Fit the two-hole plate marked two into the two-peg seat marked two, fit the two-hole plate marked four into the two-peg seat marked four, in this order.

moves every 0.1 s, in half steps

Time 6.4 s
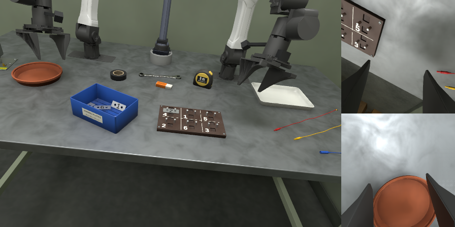C534 R414580428504593463437474427075 L570580407477592467596527510075

L500500500500500500460
L493502500500504500460
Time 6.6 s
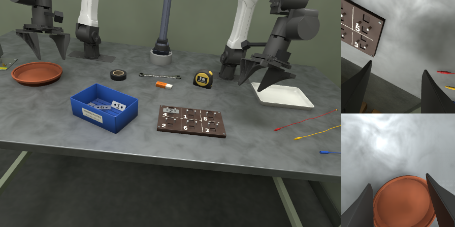C534 R414580428504593463437474427075 L570580407477592467596527510059

L484506501498512501460
L476510499497522499480
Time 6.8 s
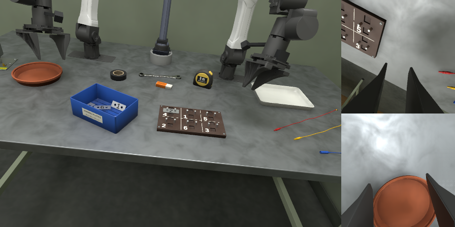C534 R414580428504593463437474427075 L569580407477591467596527508031

L467512497494528499500
L460512497493534500500
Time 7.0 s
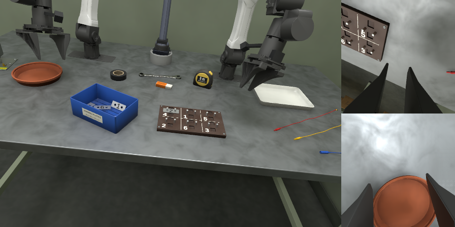C534 R414580428504593463437474427075 L566581406474591467596527497028

L457512496493536500500
L455510496493540500500
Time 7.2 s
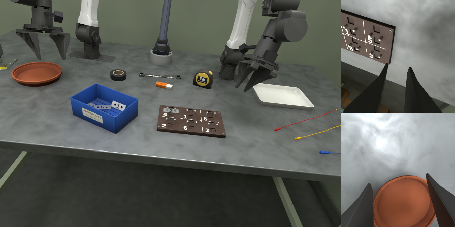C534 R414580428504593463437474427075 L562582406470590468595527486028

L453510497492540498500
L452508495490542499500
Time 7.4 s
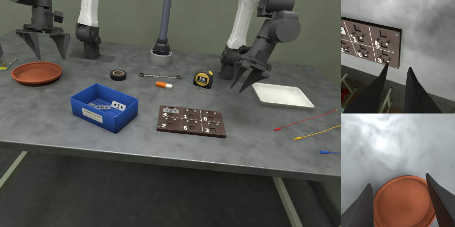C534 R414580428504593463437474427075 L558583406467589470593526475028

L452506492487542499500
L452506492487542499500
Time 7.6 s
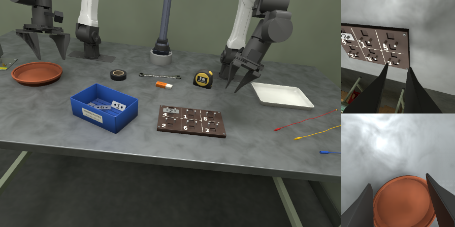C534 R414580428504593463437474427075 L555583405464589471590525465028

L451506494490540499500
L450508496490540499500
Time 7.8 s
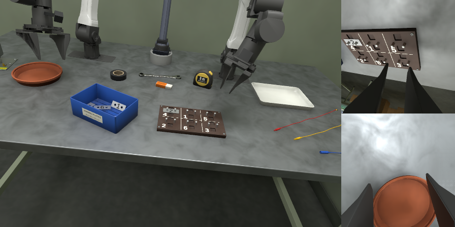C534 R414580428504593463437474427075 L550584405460588473584523451028

L450508496490540499500
L452506495489542498500
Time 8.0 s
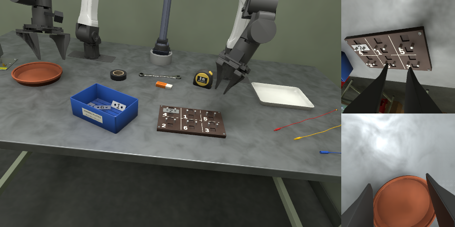C534 R414580428504593463437474427075 L546585405458587475578521441028

L452504495489542498500
L452506495490542499500
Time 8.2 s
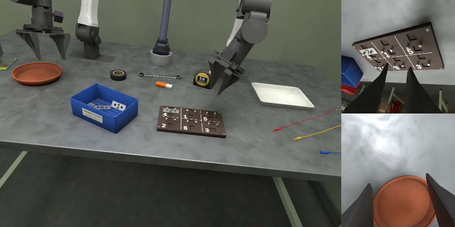C534 R414580428504593463437474427075 L542585405456587478570519431028

L452508495490542499500
L452508495490542499500
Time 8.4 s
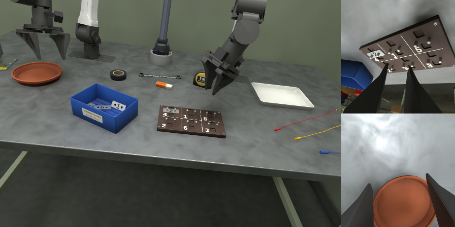C534 R414580428504593463437474427075 L538586405453587482561517423028

L453508497490542499500
L453506497490540499500
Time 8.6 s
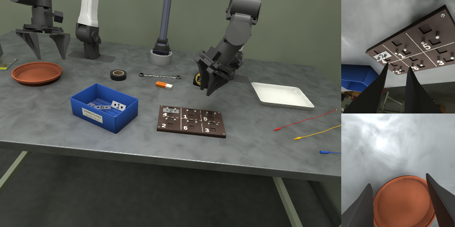C534 R414580428504593463437474427075 L534587405452586485552514416028

L453506497490542499500
L454506499492542498500
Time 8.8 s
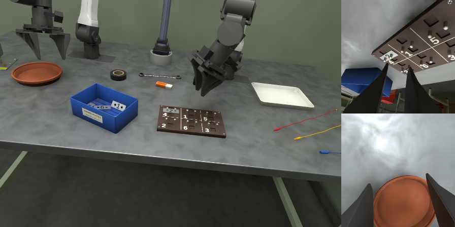C534 R414580428504593463437474427075 L530587405450586489541511409028

L454508499492542498500
L454508499492540498500
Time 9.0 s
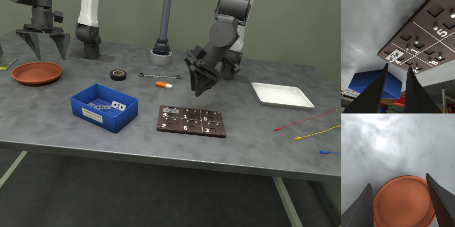C534 R414580428504593463437474427075 L527588404450586492530509405028

L451508498490540499500
L453506497490540499500
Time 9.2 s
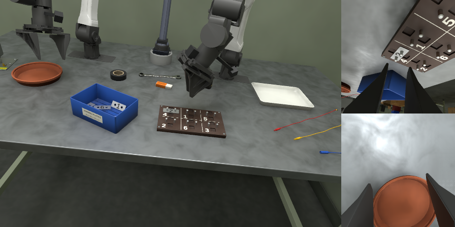C534 R414580428504593463437474427075 L523588404449586496519506402028

L457508499493538500500
L461508499494532499500
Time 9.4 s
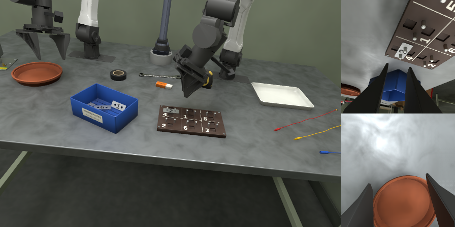C534 R414580428504593463437474427075 L520589404449586498510504401028

L467508500494528499500
L473506498494522499500
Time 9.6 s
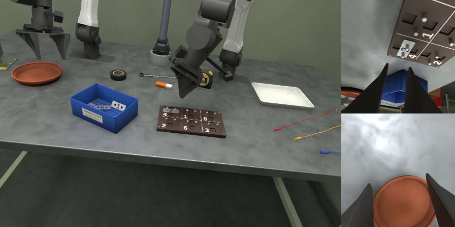C534 R414580428504593463437474427075 L517590404450586501500502400028

L480504499496518500500
L486502500
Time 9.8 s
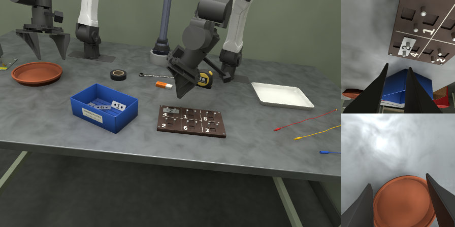C534 R414580428504593463437474427075 L516590404450587502496501400028

L493500500500506500500
L496500500
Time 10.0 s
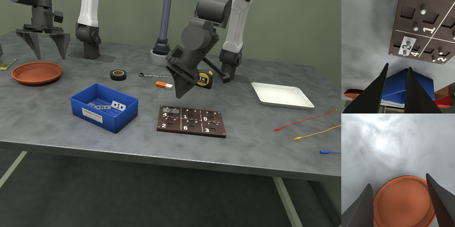C534 R414580428504593463437474427075 L515590404450587503495500400028

hold
hold
L493512497
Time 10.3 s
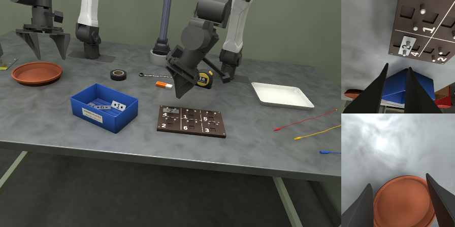C534 R414580428504593463437474427075 L515590404450587503494500400028

L486530493
L480544487500500500500
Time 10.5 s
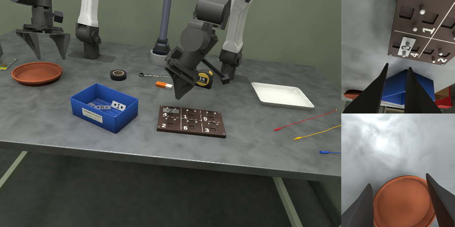C534 R414580428504593463437474427075 L514592403450587503494500400028

L477550486
L484548489
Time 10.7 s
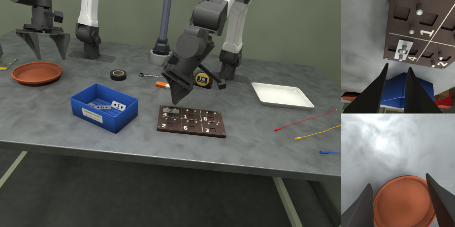C534 R414580428504593463437474427075 L512595402450586503494500400028

L491542494
L497530499
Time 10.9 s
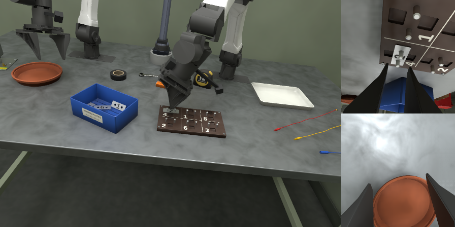C534 R414580428504593463437474427075 L511599401450586503494500400028

L498518501
hold
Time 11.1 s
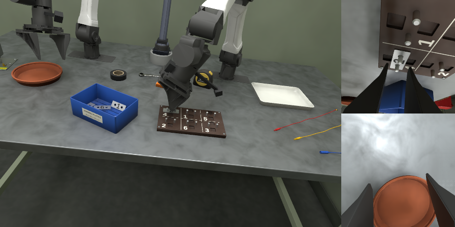C534 R414580428504593463437474427075 L511600401450586503494500400028

hold
hold
L499514503
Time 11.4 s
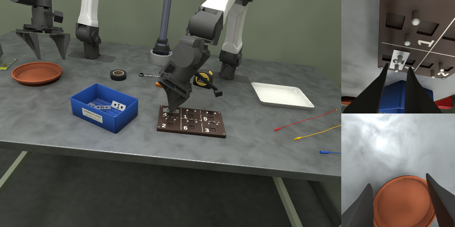C534 R414580428504593463437474427075 L511600401450586503494500400028

L498518504
L498522504
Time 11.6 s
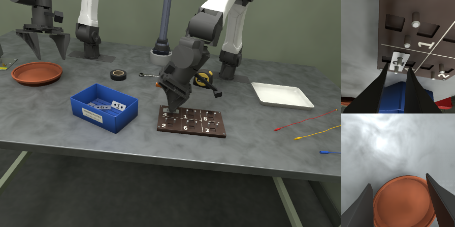C534 R414580428504593463437474427075 L511601401450586503494500400028

L499520503
L500518500
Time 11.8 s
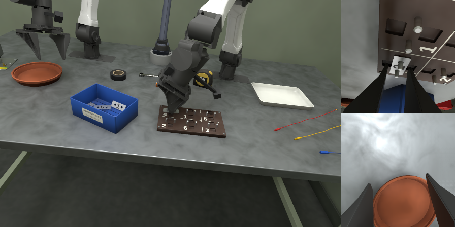C534 R414580428504593463437474427075 L511603401450586503494500400028

L498518501
L499514503
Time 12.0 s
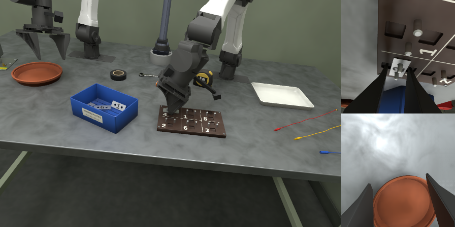C534 R414580428504593463437474427075 L511603401450586503494500400028

hold
hold
L499514503501502497472
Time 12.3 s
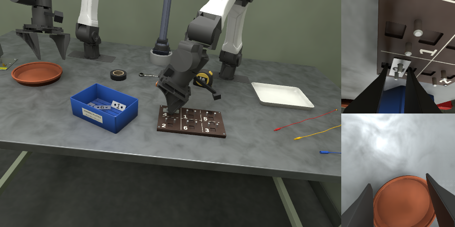C534 R414580428504593463437474427075 L511603401450586503495500400028

hold
hold
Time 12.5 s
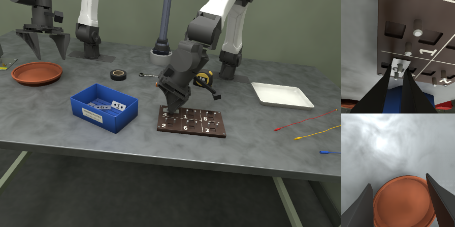C534 R414580428504593463437474427075 L511603401450586503494500400019

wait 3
L500494500499500498500
L500474496498500501500
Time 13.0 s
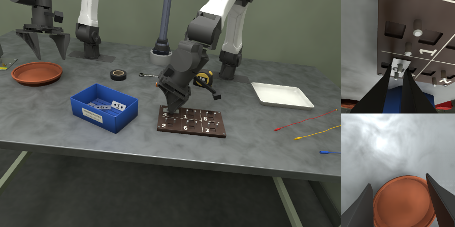C534 R414580428504593463437474427075 L511603401450586503495500400019

L499462484
L499456469500502500500
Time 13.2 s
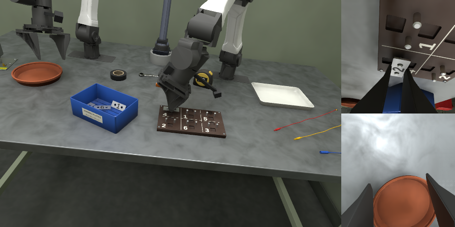C534 R414580428504593463437474427075 L511601401450587504494501400019

L497462447
L497474428
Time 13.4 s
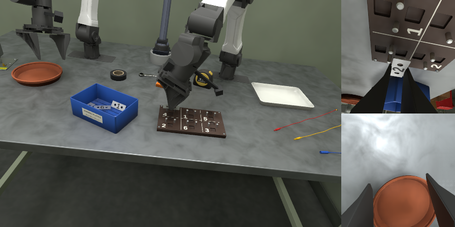C534 R414580428504593463437474427075 L510597396450586503494500400019

L497488433
L499500446
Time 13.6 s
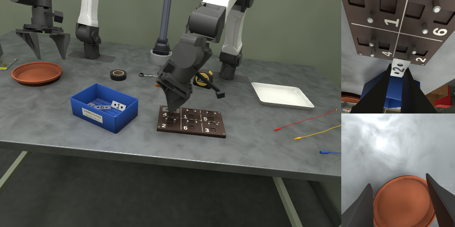C534 R414580428504593463437474427075 L510596390450586503494500400019

L497512466
L498522482
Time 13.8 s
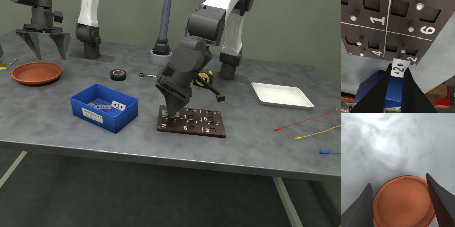C534 R414580428504593463437474427075 L510597387450587503494500400019

hold
L500510496
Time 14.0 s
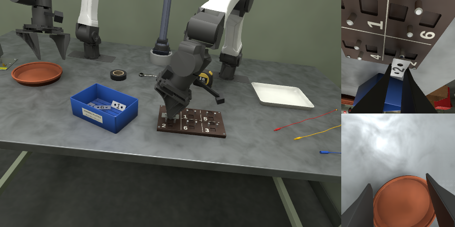C534 R414580428504593463437474427075 L510598387450587503494500400019

hold
hold
L503504498
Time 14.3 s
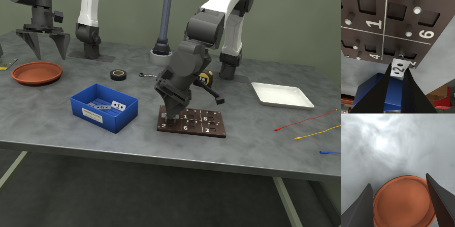C534 R414580428504593463437474427075 L510598387450587503494500400019

L506504498499500503500
L507510500
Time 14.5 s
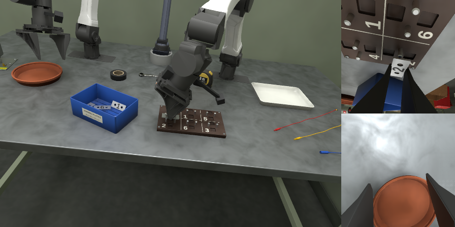C534 R414580428504593463437474427075 L510598386450586503494500400019

L505518504502500499500
L502514503
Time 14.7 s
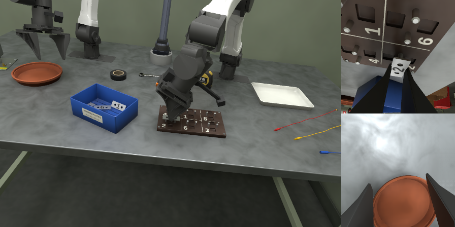C534 R414580428504593463437474427075 L510600387450586503494500400019

L503512498500500500500
L503512498
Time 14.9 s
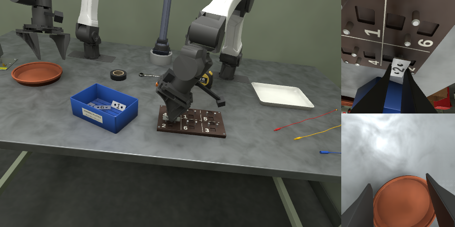C534 R414580428504593463437474427075 L511601387450586503494500400019

L501516502
L501522502
L503528501
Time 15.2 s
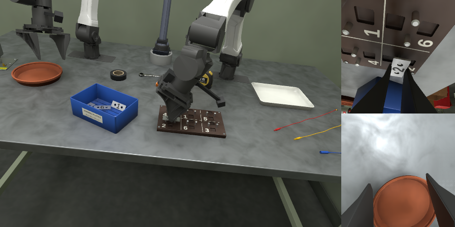C534 R414580428504593463437474427075 L511601387450586503494500400019

L503532501
L503536501
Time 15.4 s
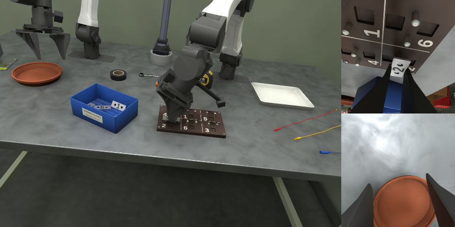C534 R414580428504593463437474427075 L510601387449586503494500400019

L504538500
hold
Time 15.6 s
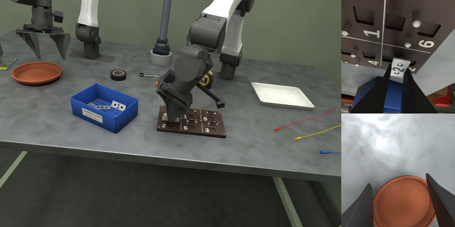C534 R414580428504593463437474427075 L510602387448585503494500400019

hold
hold
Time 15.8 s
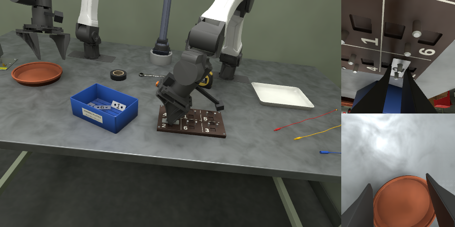C534 R414580428504593463437474427075 L511603387448586503494500400019

L506518498
L506520498
L504520500
L504522500
hold
hold
L500500500500500500500
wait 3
L502502499500500500510
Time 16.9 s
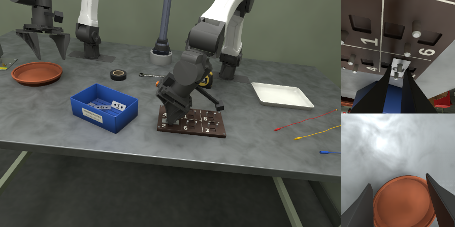C534 R414580428504593463437474427075 L510603387448586503494500400019

L500502500500500500509
hold
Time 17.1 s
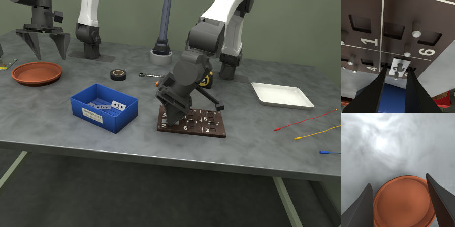C534 R414580428504593463437474427075 L510603387448586503494500400028

hold
hold
L502502499
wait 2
R505500497500492504460 L501490497499500498500
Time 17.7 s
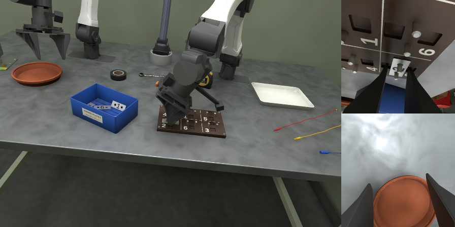C534 R414580428504593463437474427075 L510603387448586503494500400028

R511500491501484509460 L505478497
R517500486503476512460 L519466500496498498500
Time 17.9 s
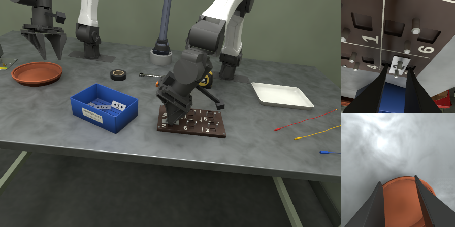C534 R415580427504593464442472424034 L511602387449586503494500400028

R522500483503472515481 L530458509
R525500484504466517500 L552452511492494503500
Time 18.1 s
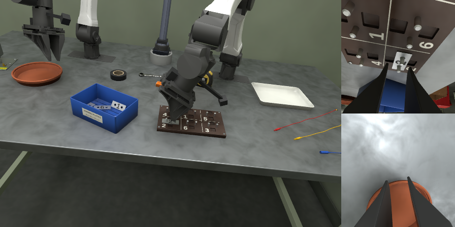C534 R417580426503593464447471420026 L513599387449586502494500400028

R526502485503464519500 L574454512489490505500
R526502485503462519500 L591458516489488505500
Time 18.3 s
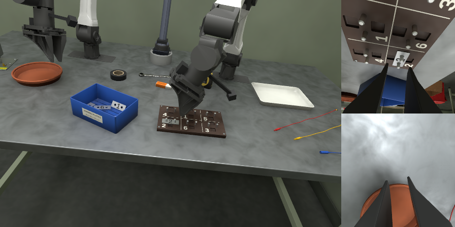C534 R420580424501594466460469414026 L520594388448585497498495400028

R528502484503460519500 L596460519488488503500
R527502483503460519500 L596460524491488504500
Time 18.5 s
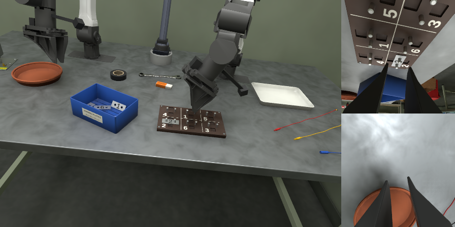C534 R422581423500594467472468409026 L529591390448585492502492400028

R529502482504460521500 L597460528492488503500
R530502483506460520500 L593460526495490503500
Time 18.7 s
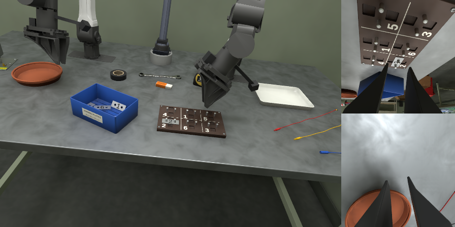C534 R424581422499594467482467407026 L535589391447584489505490401028

R531502482506460520500 L589462524497490502500
R529500482506460520500 L580466520497490502500
